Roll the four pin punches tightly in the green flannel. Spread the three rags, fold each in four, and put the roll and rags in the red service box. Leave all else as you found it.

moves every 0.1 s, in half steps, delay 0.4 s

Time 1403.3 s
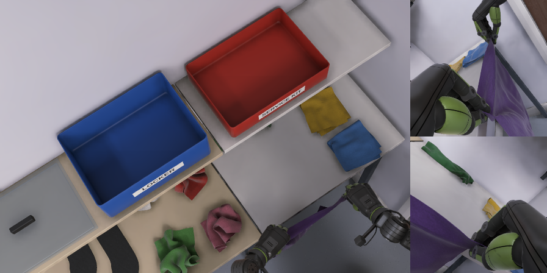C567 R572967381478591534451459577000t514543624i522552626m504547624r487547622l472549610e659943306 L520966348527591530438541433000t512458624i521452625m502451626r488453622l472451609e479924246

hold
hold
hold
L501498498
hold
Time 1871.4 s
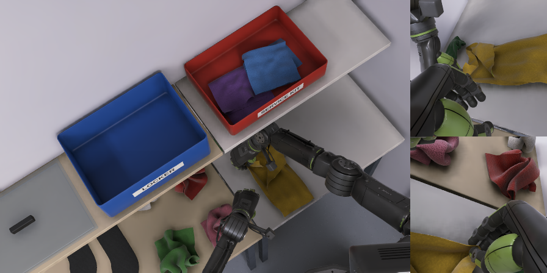C567 R491975414513599503404514475005t515538623i521557626m502558626r487560622l472562610e561899377 L495958372503600508469508405030t515475624i521431625m504431625r487431622l472429609e452904278

Rt500501500m500499500e519514511
hold
R506494497
hold
hold
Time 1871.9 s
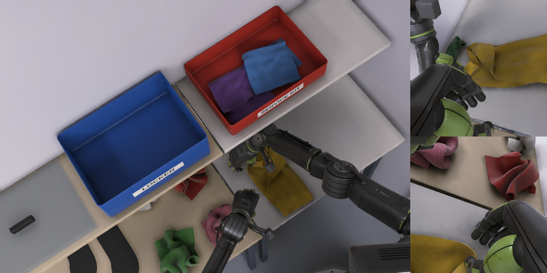C567 R489975413514599504404514475024t515527624i521566625m504567625r488566622l473568610e559897375 L495958372503600508469508405030t515475624i521431625m504431625r487431622l472429609e452904278

hold
hold
R503488499501502503500t500496500i500504500m500504500r500504500l500504500
R504478500500506504500
R507470499499510506500
R509464500499512511500
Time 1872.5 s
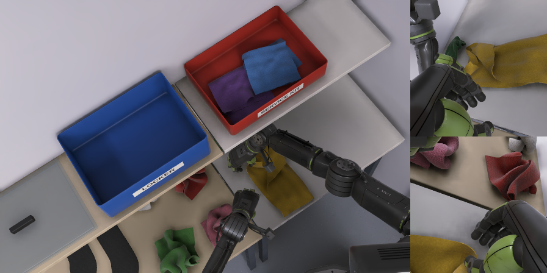C567 R490975413514599504404515475023t515528624i521566625m504566625r488566622l473569610e561898377 L495958372503600508469508405030t515475624i521431625m504431625r487431622l472429609e452904278

R511466501499516511500
R513470505499520511500
R513474510500524512500
R516478512500526512500
R518482512499526513500
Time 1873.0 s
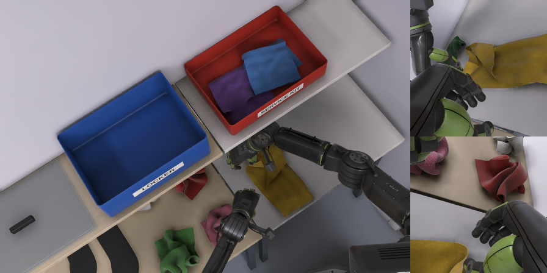C567 R490970414511599503402511481031t515524624i521570625m504570625r488570622l473572610e573903384 L495958372503600508469508405030t515475624i521431625m504431625r487431622l472429609e452904278

R519486515500528512500
R521490516500528509500
R520492513500528509500
R522496514502530508500
R522496514502528508500
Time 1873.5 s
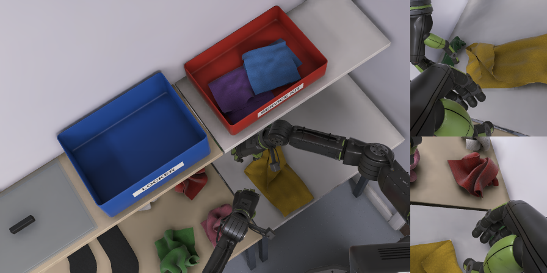C567 R493963417499600501400499504031t515524624i521570625m504570625r488570622l473572610e588906390 L495958372503600508469508405030t515475624i521431625m504431625r487431622l472429609e452904278

R518496512502522505500
R514498508500516504500
R507498504
R503498499500504500500
R501498498
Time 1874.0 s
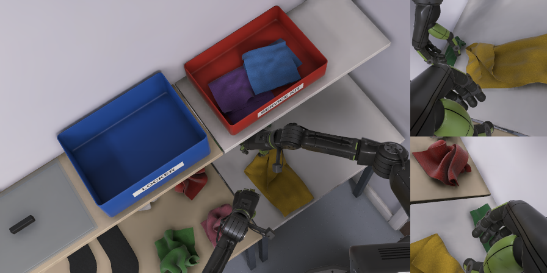C567 R498962421491600504405490531031t515524624i521570625m504570625r488570622l473572610e598910392 L495958372503600508469508405030t515475624i521431625m504431625r487431622l472429609e452904278

hold
hold
hold
R502498497
hold
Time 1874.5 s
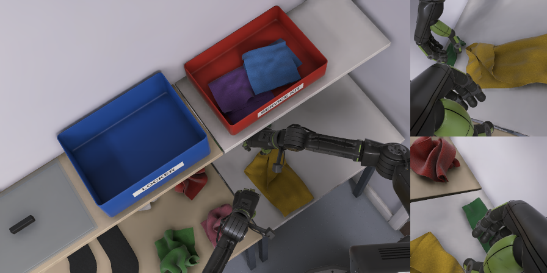C567 R499962423490599504408489539031t515524624i521570625m504570625r488570622l473572610e600911392 L495958372503600507469508405030t515475624i521431625m504431625r487431622l472429609e452904278

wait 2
Re495510493
Re490526481
Re488534473
Re484536471
Re482536467
Re480534466
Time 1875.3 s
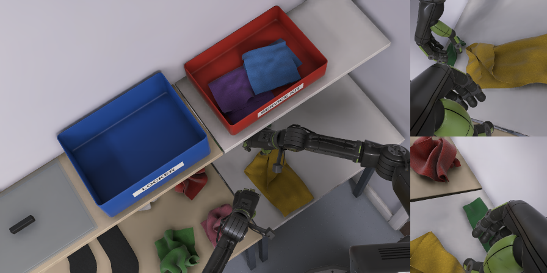C567 R499962422490599504408489539031t515524624i521570625m504570625r488570622l473572610e600912391 L495958372503600508469508405030t515475624i521431625m504431625r487431622l472429609e452904278

Re477530467
Re476528466
R504500497e476522468
Re483512481
R501498498
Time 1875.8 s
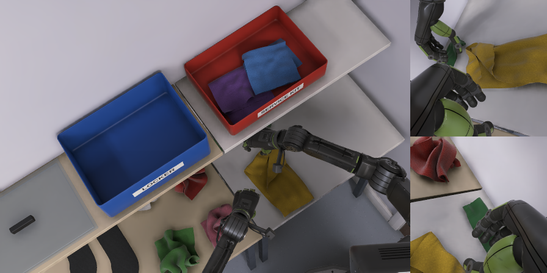C567 R499962422490599504408489539031t515524624i521570625m504570625r488570622l473572610e596922383 L495958372503600507469508405030t515475624i521431625m504431625r487431622l472429609e452904278

hold
hold
R513494501t500501500m500499500r500499500l500499500 L502498505502494501500
R528492504t500504500e523498513 L501500514503490499500
R543490508499500497500t501509499i500497500m500498500e535498515 L503500523503486499500
R552486509t500502500i500500501m500499500e539500513 L504500530504482500500
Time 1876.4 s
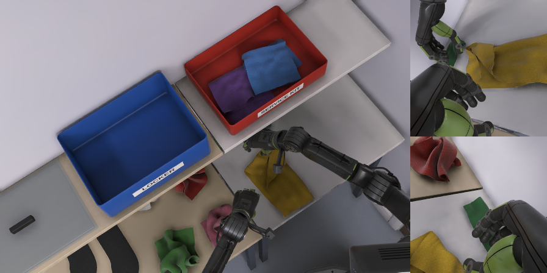C567 R499962422490599504408489539031t515524624i521570625m504570625r488570622l473572610e592927376 L495958372503600508469508405030t515475624i521431625m504431625r487431622l472429609e452904278

R557486509498498499500t500497500i500499500m500501500 L503502531504480500500
R557488509m500501500 L503502531505478498500
R551490508499500497500 L505506532506480501500
R546492508 L507510536506480501500
R541494505 L510514540504480500500
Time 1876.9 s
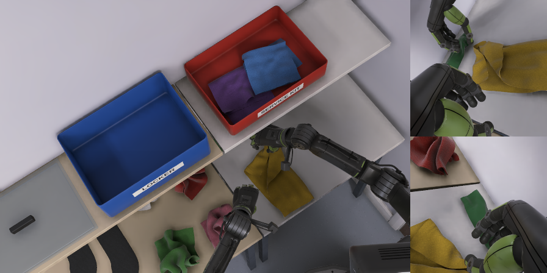C567 R507960424491600504408490539024t516530624i521569625m504568625r488569622l473572610e600927378 L495959377502599510479510403030t515475624i521431625m504431625r487431622l472429609e454907281

R537496503 L515518543504480500500
R534498501498500499500 L517520544504480500500e537524541
R532498500 L518522546503480502500
R531498499499500497500 L518520546503482502500
R530500500 L517520544504482500500
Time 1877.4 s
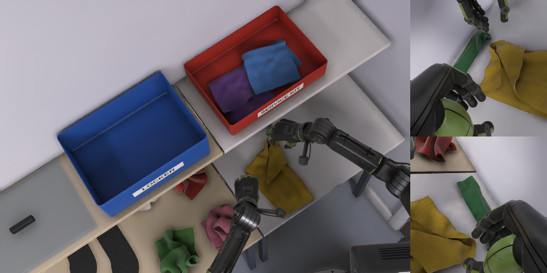C567 R521958426492600504408491538029t515525624i521568625m504569625r488569622l473572610e611928380 L496962388500599515499515401030t515475624i521431625m504431625r487431622l472429609e461915288

R523500499 L513516535504484500500
R517498498 L511512525502488501500
R508496498 L505504512502494501500
hold
L499498497
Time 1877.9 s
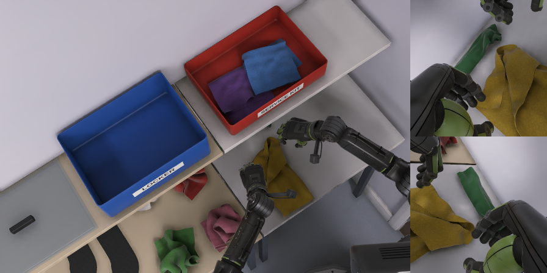C567 R530959427493600503408493538029t515525624i521568625m504569625r488569622l473572610e618928379 L501968401497598518517518403030t515475624i521431625m504431625r487431622l472429609e472921299

R499498497
hold
hold
hold
hold
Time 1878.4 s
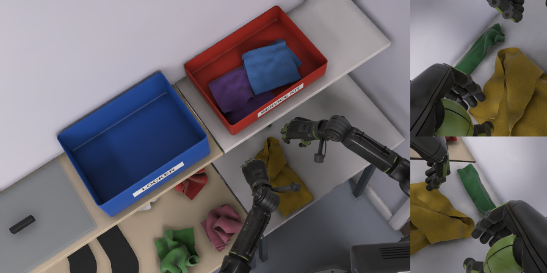C567 R532959427493600503408493538029t515525624i521568625m504569625r488569622l473572610e620928379 L502970405496598519522519404030t515475624i521431625m504431625r487431622l472429609e477923302

hold
L499500497
L498502499498498499500
L500506500
L502506501497498498500
L500508500496498500500
L499508502496496500500
L499508502
L499508502497498498500
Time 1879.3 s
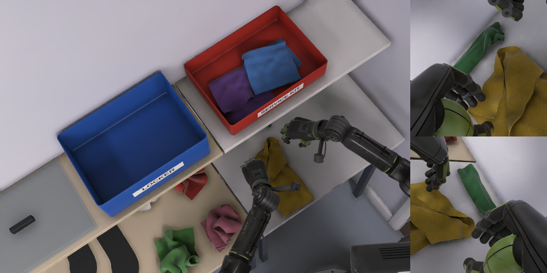C567 R532959427494600503408493538029t515525624i521568625m504569625r488569622l473572610e620928379 L502970405496598518522518404030t515475624i521431625m504431625r487431622l472429609e477923303

L500508500497498498500
L499508502496496500500
L499508502
L501506503498498499500
L500506500498498499500
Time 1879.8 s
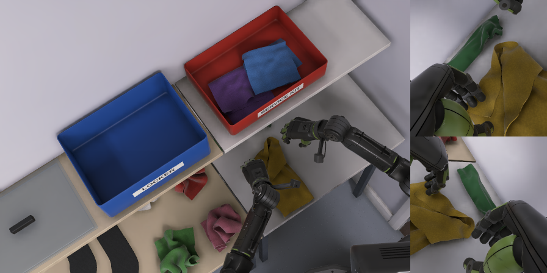C567 R532959427493600503408493538029t515525624i521568625m504569625r488569622l473572610e620928379 L502973406496599514525515404030t515475624i521431625m504431625r487431622l472429609e479923305

L501504498498498499500
L499500497
hold
hold
hold
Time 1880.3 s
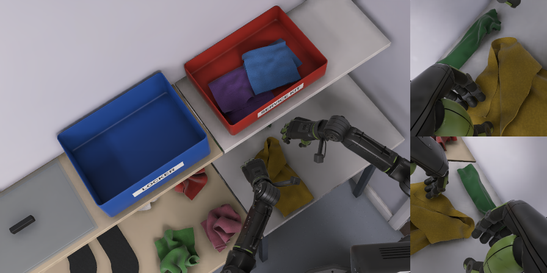C567 R532959427493600503408493538029t515525624i521568625m504569625r488569622l473572610e620928379 L502976407497599511528511405030t515475624i521431625m504431625r487431622l472429609e481923307

hold
hold
L497498496
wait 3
L500498500t500495500i500505500m500505500r500505500l500505500
hold
L500496500t500495500i500505500m500505500r500505500l500505500
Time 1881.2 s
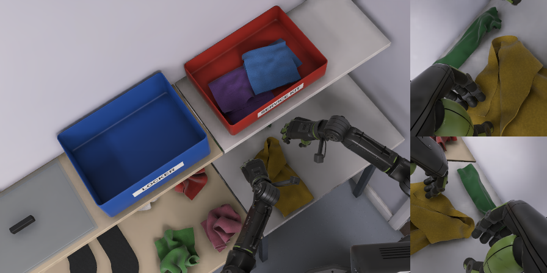C567 R532959427494600503408493538029t515525624i521568625m504569625r488569622l473572610e620928379 L502977407497599510528511405029t515475624i521431625m504431625r487431622l472429609e481923307

L500496500t500495500i500505500m500505500r500505500l500505500
L500498500498500499500t500496500i500505500m500505500r500505500l500505500
L500498500t500495500i500505500m500505500r500505500l501505500
L499496502t500495500i500505500m500505500r500505500l501505500
Lt500495500i500505500m500505500r500505500l500505500
L500498500t500495500i500505500m500505500r500505500l500505500
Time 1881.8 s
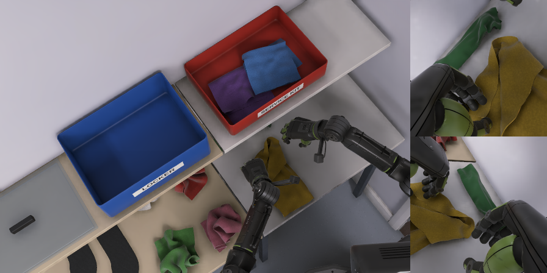C567 R532959427494600503408493538029t515525624i521568625m504569625r488569622l473572610e620928379 L502977407497599510528510405018t515470625i521437625m504437625r487437622l472435609e481923307

L500498500t500495500i500506500m500505500r500505500l500505500
L500498500497500501500t500495500i500506500m500505500r500506500l500505500
Lt500494500i500506499m500505500r500506500l500505500
Lt500494500i500506499m500505500r500505500l500505500
L499498497t500494500m500504500
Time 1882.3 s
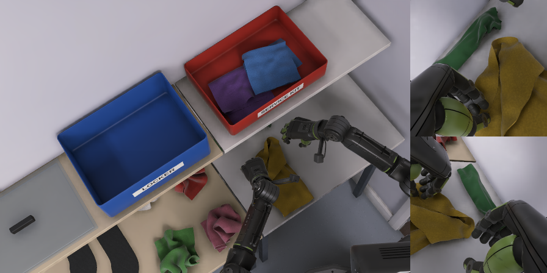C567 R532959427493600503408493538029t515525624i521568625m504569625r488569622l473572610e620928379 L502977408498600509528509405002t515462625i521445626m504446625r487445622l472443609e482923308

Lt501492497i499506498m500502499
Lt503477492i498512495m501507497
Lt504467485i497517492m501509495
Lt505466484i497518491m501510495
hold
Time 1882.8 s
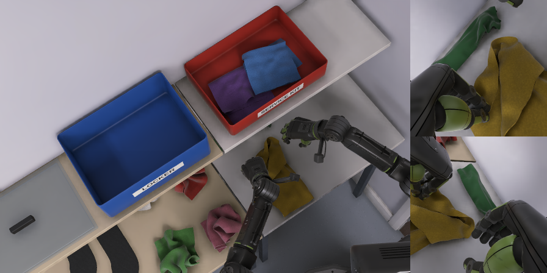C567 R532959427493600503408493538029t515525624i521568625m504569625r488569622l473572610e620928379 L502977408497600508528508404000t514459626i522450625m504452626r487453622l472450609e482922309

hold
Li496517492
hold
Lt505474487
hold
L499496497
L498492499
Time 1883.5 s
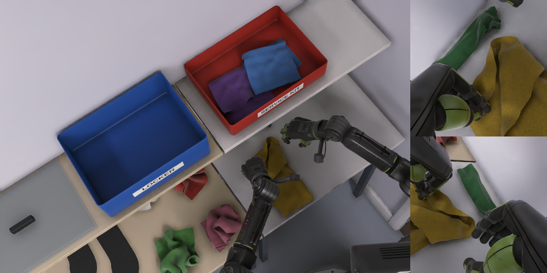C567 R532959427494600503408493538029t515525624i521568625m504569625r488569622l473572610e620928379 L501977408497600508528508404000t513450623i523451625m502452626r487453622l472451609e482922309

L497486501
L497480501501498498500
L495478502499498497500
L493480505498498499500
L492482507498496499500
L492482507498496499500
L489484508498496499500
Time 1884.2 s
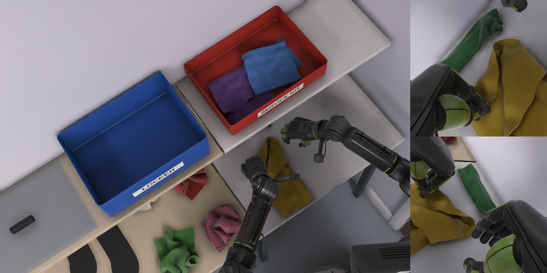C567 R532959427493600503408493538029t515525624i521568625m504569625r488569622l473572610e620928379 L501974409498600508529508405000t513450623i522452625m502452626r487453622l472451609e482922309

L487484511500496500500
L488488509500496500500t502505501i499499500m502497499r500496500l500499500
L492490507498496499500t502507501i499498500l500496500e499486513
L494492503
R499496497 Lt502500499i499503499m501501500
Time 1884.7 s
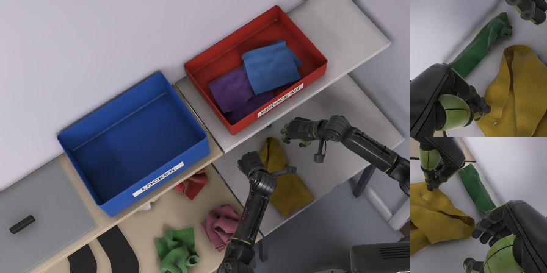C567 R532959427493600503408493538029t515525624i521568625m504569625r488569622l473572610e620928379 L499970411499600506532506405000t513450623i522452625m502452626r487453622l472451609e481919312

Lt502496498i500506499m500502500
Lt501502500i500503500m499500501
R499498497 Lt500504500i500501500m499499500
Lt500506501i500499501m499498501
Lt500503500i500499500m500498500
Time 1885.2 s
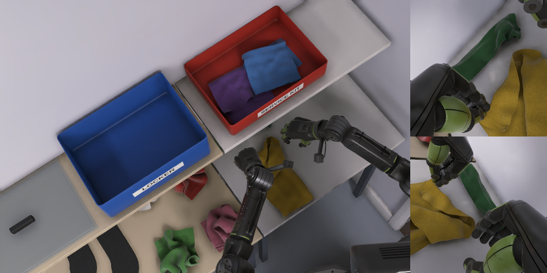C567 R532959427493600503408493538029t515525624i521568625m504569625r488569622l473572610e620928379 L497968413499600505534505406000t513452623i522448626m504450625r487449622l472447609e481917314

Lt500501500i500501500m499498501
L502498497503496499500t500502500i501498500m499497500r500499500l500499500
R502498497500498500500 L505498491504492497500t500508501i502490503m499493501r500494500l500495500
R504498497500496500500 L506498485506486494500t500515501i501487501m499490501r500492499l500492500
R505498498500496500500 L506500481508482493500t501515501i501487501m501489500r500492499l500491500
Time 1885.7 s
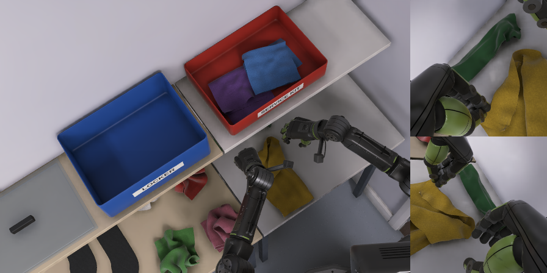C567 R532959427494600503408493538029t515525624i521568625m504569625r488569622l473572610e620928379 L497968413499600505534505406000t513454622i523449626m503451625r487449622l472447609e481917314

R505498498501496498500 L510502478509480491500t501509501i499494499m501493500r500493500l500493500
R506498497501496498500 L512504479510478490500i498498499
R506498497500496500500 L512506479510478490500i498501499m501499500
R506498497 L510510478509478491500t501499500
R505498498500498500500 L509508480508480493500m501500499
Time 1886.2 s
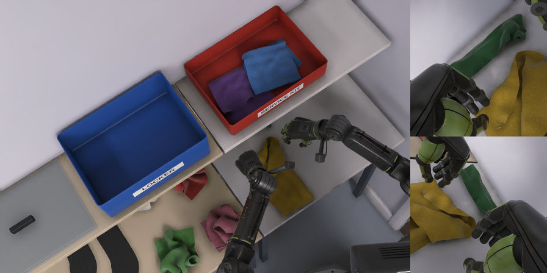C567 R532959427493600502407493536029t515525624i521568625m504569625r488569622l473572610e621928379 L498968411502600510543508410012t513466623i524438627m502440626r487442621l472439609e482920311

R504498497 L509506484506486494500i499501500
L505502491505492496500t501499501m501501500
Li499501499m500501500
hold
hold
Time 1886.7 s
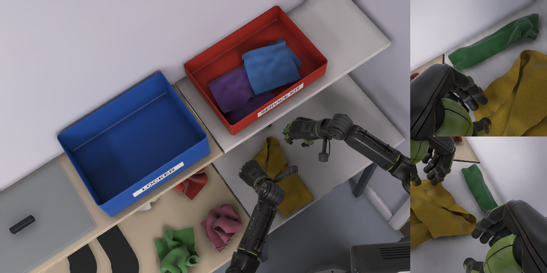C567 R534959427494600502406493533029t515525624i521568625m504569625r488569622l473572610e622927380 L501970406507598519562511422018t514469624i522437626m503437626r487437621l472436609e484927305

L501500498
L502502497
L500504496
L499506497
L499508497
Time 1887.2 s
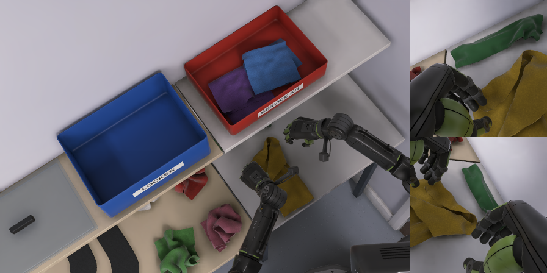C567 R535959427494600502406493533029t515525624i521568625m504569625r488569622l473572610e622927380 L502971406509597522565511424016t515468624i521438625m504438625r487437621l472436609e485928304

L501508498
L499510497
L499510497
L499508497
L499506497499500497500
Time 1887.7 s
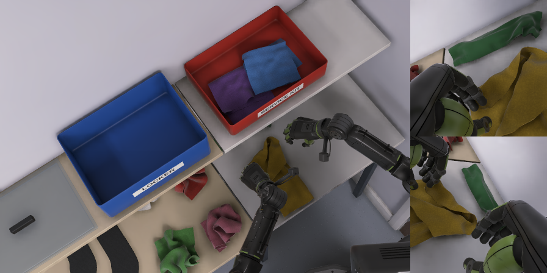C567 R535959427494600502406493533029t515525624i521568625m504569625r488569622l473572610e622927380 L502973405509597522564511424016t515468624i521438625m504438625r487437621l472436609e485929304

L500506496
L500502496500500500500
hold
hold
L500498500
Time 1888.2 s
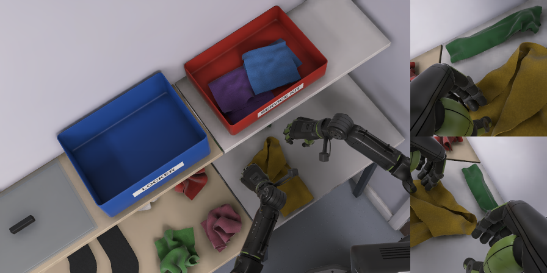C567 R535959427494600502406493533029t515525624i521568625m504569625r488569622l473572610e622927380 L502976405510597521565510424016t515468624i521438625m504438625r487437621l472436609e486929303

L500500500
L501502498
L501504498
L501504498
L499504497
Lt500501500
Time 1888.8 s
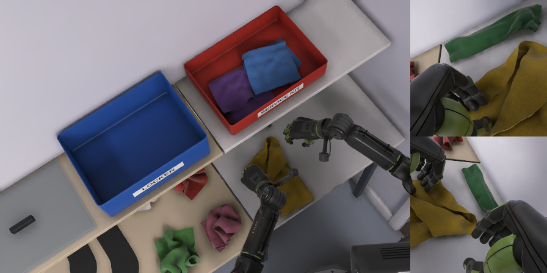C567 R535959427494600502406493533029t515525624i521568625m504569625r488569622l473572610e622927380 L502977405509597521565510424016t515468624i521438625m504438625r487437621l472436609e487929303

hold
hold
L499504497t500502500
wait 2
Lt500502501i500499500r500501500l500501500
Lt500497500i500501500m500501500r500505500l500505500
Lt501492498i500504499m500503499
R501498498 Lt501488497i500506499m500504499r500504500
R507498499 Lt500493498i500504499r500503500l501502500
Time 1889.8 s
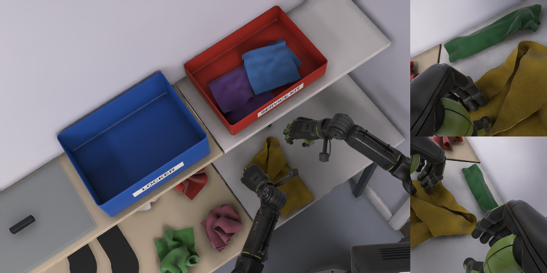C567 R535959427494600502406493533029t515525624i521568625m504569625r488569622l473572610e622927380 L502977406509597521564510424015t515468624i521438625m504438625r487437621l472436609e487929304

R515496502502500501500 Lt499507502i500497501m500497501r500495500l501495500
R522496506 Lr500493500
R518496505 Lr500492501l500495500
hold
L499504497t500505501m500498501r500500501
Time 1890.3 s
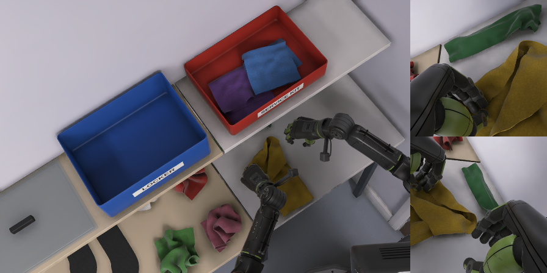C567 R536959427494600502406493533029t515525624i521568625m504569625r488569622l473572610e623927380 L502977406509597521564511424001t516459622i521443624m504442624r487443621l472441609e487929304

Lt500506501r500501500
Lm500497501r500501500
L499498497t500506501
Lt499506502r500501500
Lt499506501
Lt499504501
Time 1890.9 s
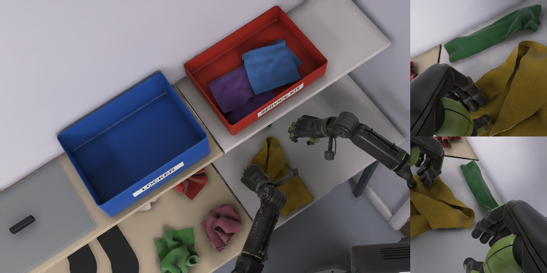C567 R538959429493600503406493533029t515525624i521568625m504569625r488569622l473572610e625927379 L502977406509597521564511424012t515466624i521438625m504439625r487437622l473435609e487929304

Lm500501500
hold
Lt500502501
L501502498499500502500
L501502498495500504500
L503504499492500507500t500501500
L503504499490500510500t500501500
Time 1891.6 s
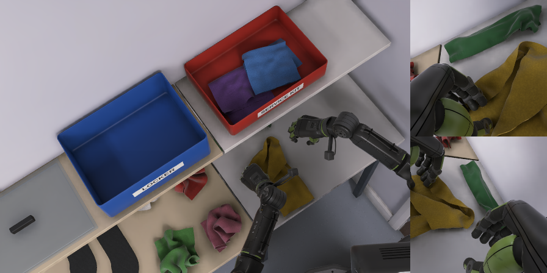C567 R538959429493600503406493533029t515525624i521568625m504569625r488569622l473572610e625927379 L502977406509597521564510424018t515470625i521438625m504437626r487438622l473435609e487929304

L504504497489502512500t500501500
L503504499489500512500t500501500
L501504498487500511500
L501504498487500511500
L501502498487500511500
